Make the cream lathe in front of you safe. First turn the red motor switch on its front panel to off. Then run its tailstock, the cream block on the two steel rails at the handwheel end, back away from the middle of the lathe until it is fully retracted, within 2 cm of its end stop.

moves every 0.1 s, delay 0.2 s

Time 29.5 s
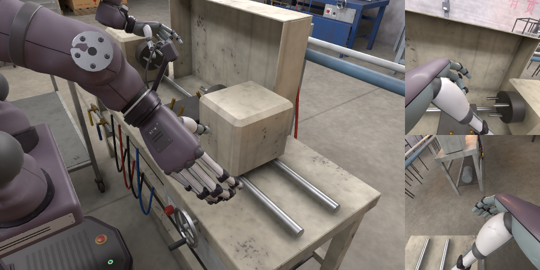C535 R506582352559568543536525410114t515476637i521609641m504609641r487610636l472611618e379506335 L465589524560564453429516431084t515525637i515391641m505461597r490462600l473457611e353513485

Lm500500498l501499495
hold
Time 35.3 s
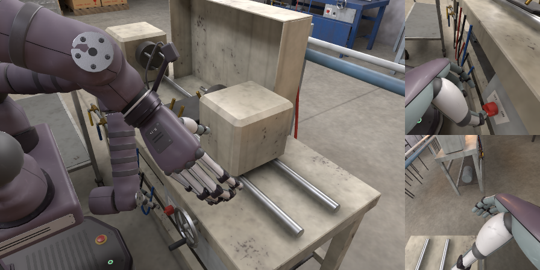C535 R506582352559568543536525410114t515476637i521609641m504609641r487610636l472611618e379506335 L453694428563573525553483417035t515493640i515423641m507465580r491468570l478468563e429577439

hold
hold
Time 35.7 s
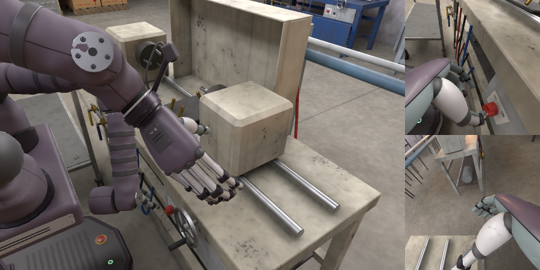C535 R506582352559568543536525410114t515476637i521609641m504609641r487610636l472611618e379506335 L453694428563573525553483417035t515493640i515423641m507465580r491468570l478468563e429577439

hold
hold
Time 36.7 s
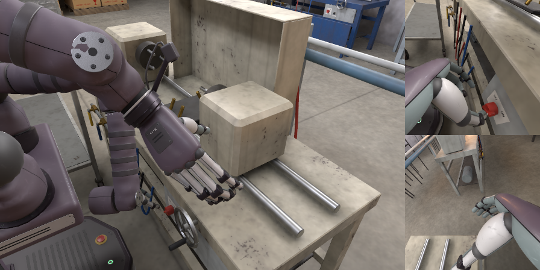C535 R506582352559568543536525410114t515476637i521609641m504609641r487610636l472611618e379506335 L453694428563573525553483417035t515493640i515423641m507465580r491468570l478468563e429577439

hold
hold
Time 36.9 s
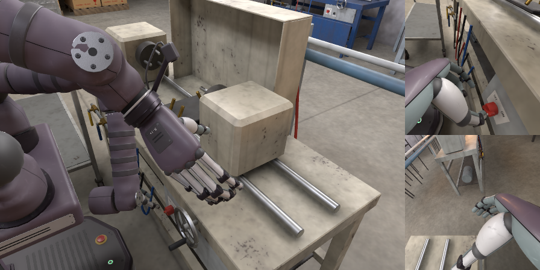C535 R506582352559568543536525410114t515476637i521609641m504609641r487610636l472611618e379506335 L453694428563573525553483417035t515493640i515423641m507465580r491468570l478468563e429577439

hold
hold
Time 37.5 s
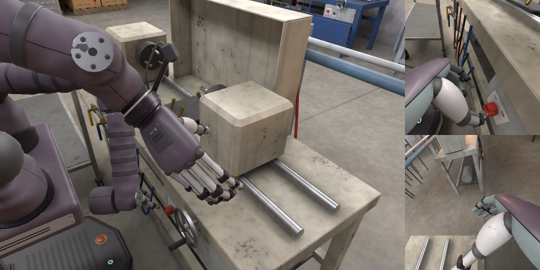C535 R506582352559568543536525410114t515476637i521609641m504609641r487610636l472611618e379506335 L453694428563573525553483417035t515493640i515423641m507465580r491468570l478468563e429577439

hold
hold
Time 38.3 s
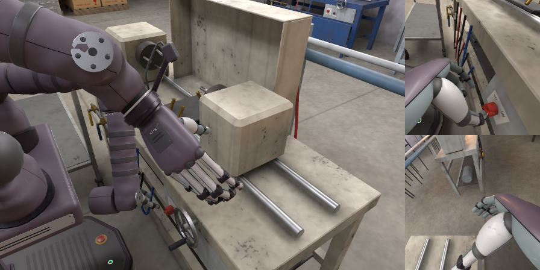C535 R506582352559568543536525410114t515476637i521609641m504609641r487610636l472611618e379506335 L453694428563573525553483417035t515493640i515423641m507465580r491468570l478468563e429577439

hold
hold
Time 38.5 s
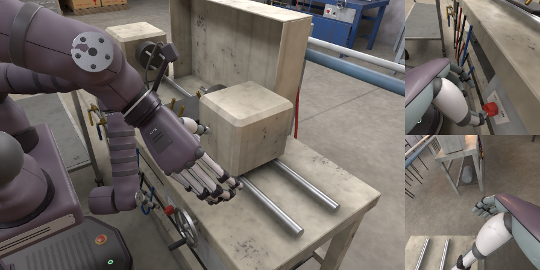C535 R506582352559568543536525410114t515476637i521609641m504609641r487610636l472611618e379506335 L453694428563573525553483417035t515493640i515423641m507465580r491468570l478468563e429577439

hold
hold
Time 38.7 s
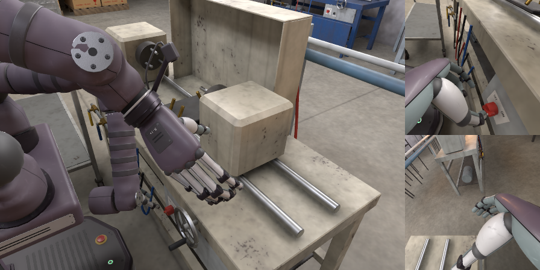C535 R506582352559568543536525410114t515476637i521609641m504609641r487610636l472611618e379506335 L453694428563573525553483417035t515493640i515423641m507465580r491468570l478468563e429577439

hold
hold
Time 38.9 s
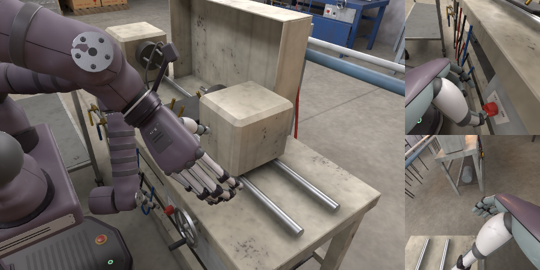C535 R506582352559568543536525410114t515476637i521609641m504609641r487610636l472611618e379506335 L453694428563573525553483417035t515493640i515423641m507465580r491468570l478468563e429577439

L502503500t500497500i500504500
L505507501t500495500i500505500
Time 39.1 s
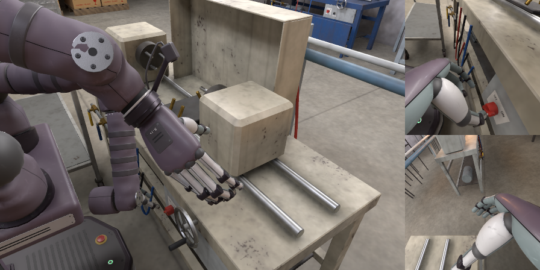C535 R506582352559568543536525410114t515476637i521609641m504609641r487610636l472611618e379506335 L453694428563573525553483417035t515493640i515423641m507465580r491468570l478468563e429577439

L511515501i500505500
L516521502
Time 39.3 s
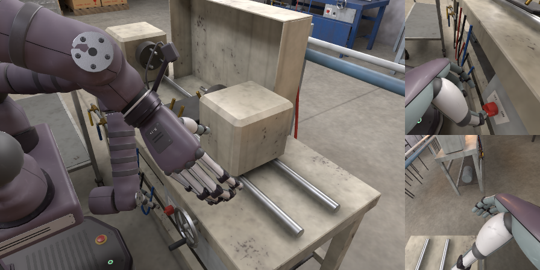C535 R506582352559568543536525410114t515476637i521609641m504609641r487610636l472611618e379506335 L453694428563573525553483417034t515493640i515424641m507465580r491468570l478468563e429578439

L520526502
L522527503
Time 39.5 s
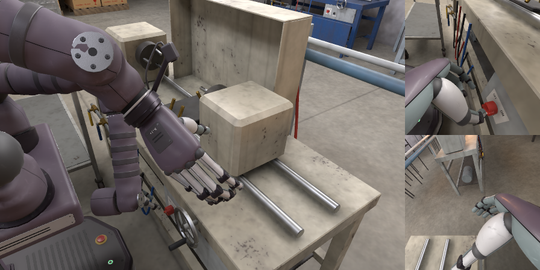C535 R506582352559568543536525410114t515476637i521609641m504609641r487610636l472611618e379506335 L455696428563573525553483417028t515489640i515427641m507465580r491468570l478468563e429579439

L521524504t500502500i500503500
L518520505t501494500i501510498m500500498r500500498l500500498
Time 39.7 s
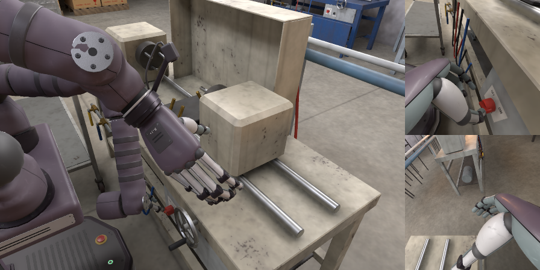C535 R506582352559568543536525410114t515476637i521609641m504609641r487610636l472611618e379506335 L458701429563573526553483417027t515489640i515428641m507465580r491468570l478468563e429583438

L513513505t500498500i500505500m500499500r501500500l499500500
L508508504t500502500i500504501m500500501l500500501
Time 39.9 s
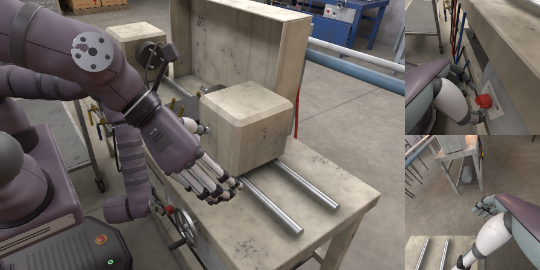C535 R506582352559568543536525410114t515476637i521609641m504609641r487610636l472611618e379506335 L462705429563573526553483417027t515489640i515429641m507465580r491468570l478468563e429587437

L504503502499500499500i499502501m500500501r500500501l500500501
L501501501498500499500i500505500
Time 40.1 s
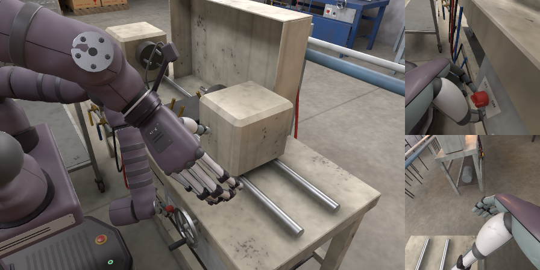C535 R506582352559568543536525410114t515476637i521609641m504609641r487610636l472611618e379506335 L465708430563573526553483417021t515486640i516436640m507465579r491468569l478468562e429590437

L500499501498500498500i500506500
L499499501497500498500t500498500i500502500
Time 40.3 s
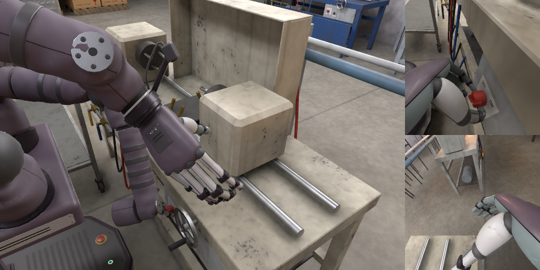C535 R506582352559568543536525410114t515476637i521609641m504609641r487610636l472611618e379506335 L466709430563573525553483417024t515489640i515436641m507465580r492468570l478468563e429591438

L499499500496500497500t501482498i502515494m500500498r500500498l500500498
L499499501494500496500t503467493i504529485m500500496r500500496l500500497
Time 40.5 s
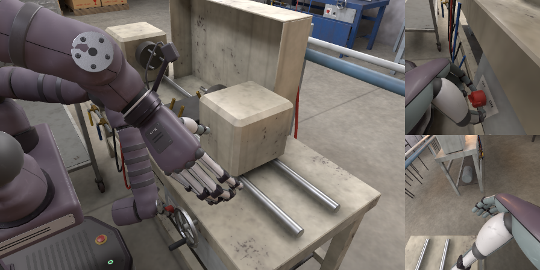C535 R506582352559568543536525410114t515476637i521609641m504609641r487610636l472611618e379506335 L466709431564573525553481417023t515490640i515439641m507465580r491468570l478468563e429591438

L499500501489500493500t503460488i505538478m500500496l500500497
L498499503485500490500t503462488m500500496r500500496l500499497
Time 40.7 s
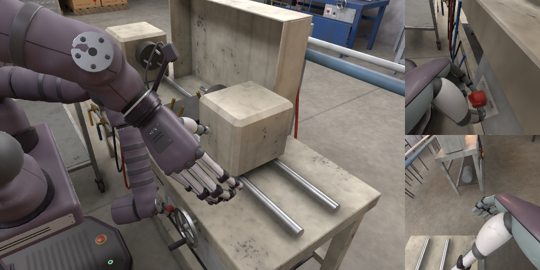C535 R506582352559568543536525410114t515476637i521609641m504609641r487610636l472611618e379506335 L466709431565573523553479418018t515485639i515440641m507465579r491468570l478468562e429590439

L498499503482500487500t504460487i503539478m500500496r500499496l500499497
L497500503481501487500m500500496l500499497
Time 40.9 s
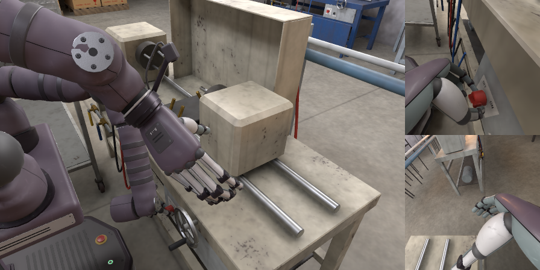C535 R506582352559568543536525410114t515476637i521609641m504609641r487610636l472611618e379506335 L466709431566572521553476419015t515483639i518441640m507465577r491468567l478468560e429589441

L497500503480500487500m500500496r500499497l500499497
L497501503480500487500m500500496r500499497l500499497
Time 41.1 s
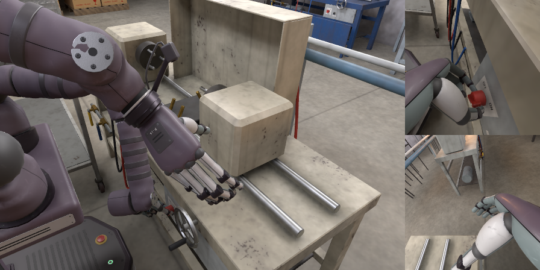C535 R506582352559568543536525410114t515476637i521609641m504609641r487610636l472611618e379506335 L466709431570570515551466421015t514482639i516441640m507465574r491468565l478468558e429587444

L497501504480500487500
L497501504480501487500m500499497r500499497l500499498
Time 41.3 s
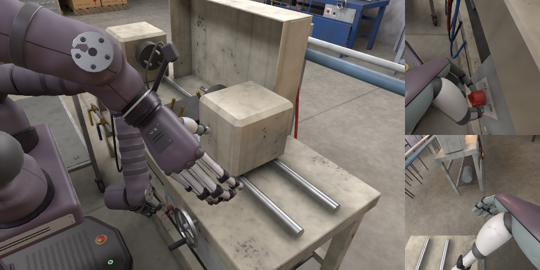C535 R506582352559568543536525410114t515476637i521609641m504609641r487610636l472611618e379506335 L466709431576564505547450427014t514482639i515440640m507465571r491467562l478467556e429585448

L497501504480501487500
L497502503480500487500
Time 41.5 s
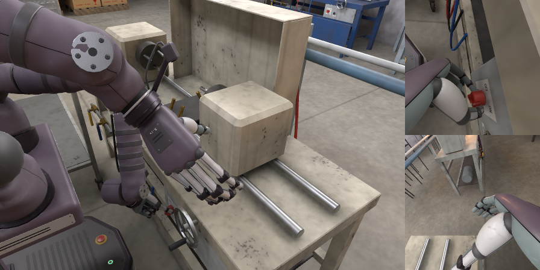C535 R506582352559568543536525410114t515476637i521609641m504609641r487610636l472611618e379506335 L466709431581559499543439433014t514482639i515440640m507465569r491466560l478466554e429583452

L497502503480500487500m500499499r499498499l499499499
L497502503480500487500
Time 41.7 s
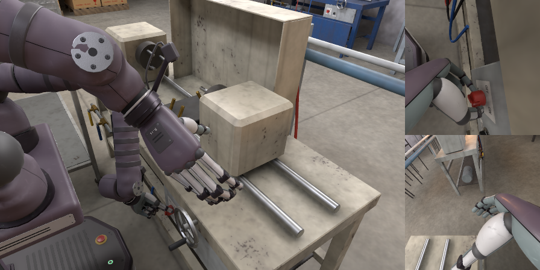C535 R506582352559568543536525410114t515476637i521609641m504609641r487610636l472611618e379506335 L466710431585552492538429441015t514482639i515440640m507464567r491465559l478466553e428583457

L497502503480500487500
L497502503480500486500
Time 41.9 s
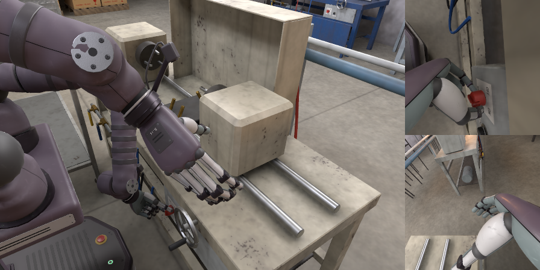C535 R506582352559568543536525410114t515476637i521609641m504609641r487610636l472611618e379506335 L466710431588545486533420450015t514482639i515440640m507463567r491465558l477465553e427585462

L497503503480500486500
L497503503480500486500
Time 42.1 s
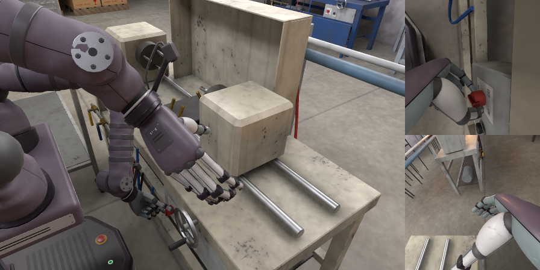C535 R506582352559568543536525410114t515476637i521609641m504609641r487610636l472611618e379506335 L466710431591536482527413459015t514482639i515440640m507463566r490463557l477465552e425588469

L497503503480500486500
L497503503480500486500
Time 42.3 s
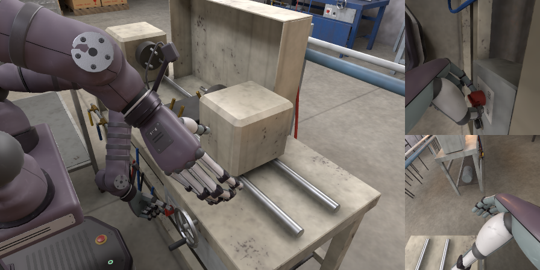C535 R506582352559568543536525410114t515476637i521609641m504609641r487610636l472611618e379506335 L466710431594527478520407470015t514482639i515440640m507463566r490463557l477465552e423592476

L497503503480500486500
L497503503480500486500
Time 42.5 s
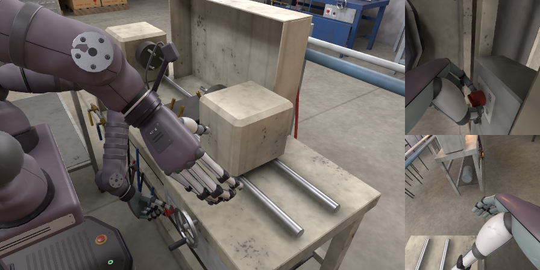C535 R506582352559568543536525410114t515476637i521609641m504609641r487610636l472611618e379506335 L466710431595517475513403481015t514481639i515440640m507463566r490463557l477465552e419598483

L497503502480500486500e468538530
L497503502481500487500
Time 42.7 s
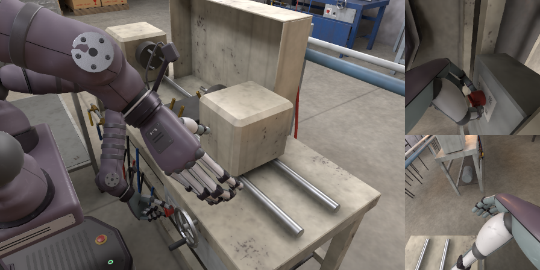C535 R506582352559568543536525410114t515476637i521609641m504609641r487610636l472611618e379506335 L466710431596507474505400492015t514481639i515440640m507463566r490463557l477465552e415604489

L497503502484500488500
L497502502487500491500
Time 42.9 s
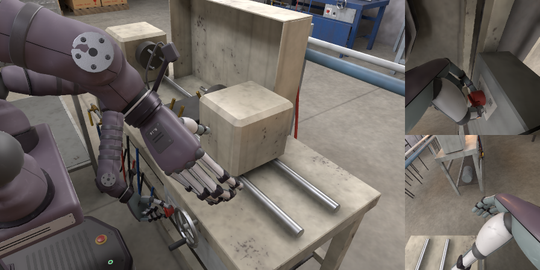C535 R506582352559568543536525410114t515476637i521609641m504609641r487610636l472611618e379506335 L466710431596497474498400504015t514481639i515439640m507463566r490463557l477465552e410610494

L497502502492500494500t506464487i506542476
hold
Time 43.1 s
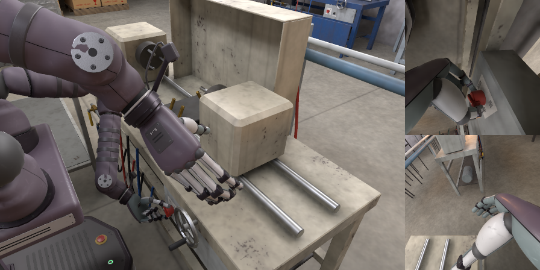C535 R506582352559568543536525410114t515476637i521609641m504609641r487610636l472611618e379506335 L466710430596488475491401514014t514480639i515439640m507463566r490463557l477465552e405615498

hold
L497500503
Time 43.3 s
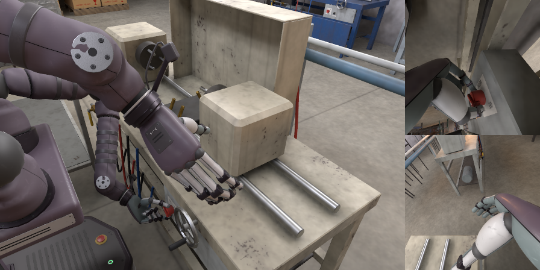C535 R506582352559568543536525410114t515476637i521609641m504609641r487610636l472611618e379506335 L466710430595483475488403520014t514480639i515439640m507463566r490463557l477465552e402619499

hold
hold
L499499500500500500500
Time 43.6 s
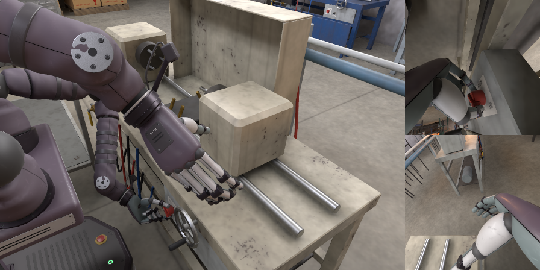C535 R506582352559568543536525410114t515476637i521609641m504609641r487610636l472611618e379506335 L466710430595482475487403521014t514480639i516439640m507463566r490463557l477465552e402619500

hold
hold
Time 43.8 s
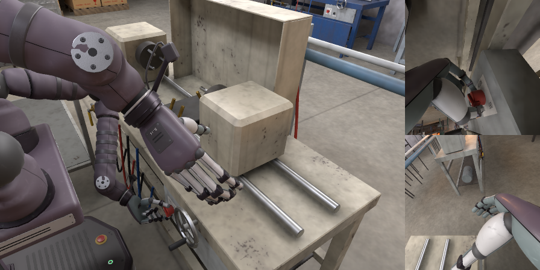C535 R506582352559568543536525410114t515476637i521609641m504609641r487610636l472611618e379506335 L466710430595482475488403521014t514480639i516439640m507463566r490463557l477465552e402619500

hold
L499499500500500500500
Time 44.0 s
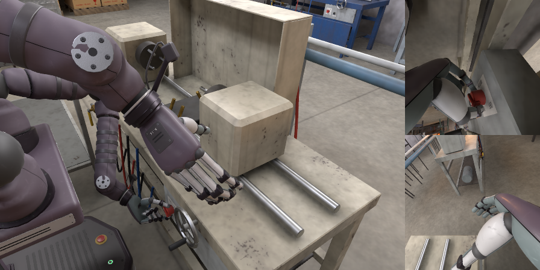C535 R506582352559568543536525410114t515476637i521609641m504609641r487610636l472611618e379506335 L466710430595483475488403521014t514480639i516439640m507463566r490463557l477465552e402618500

hold
hold
hold
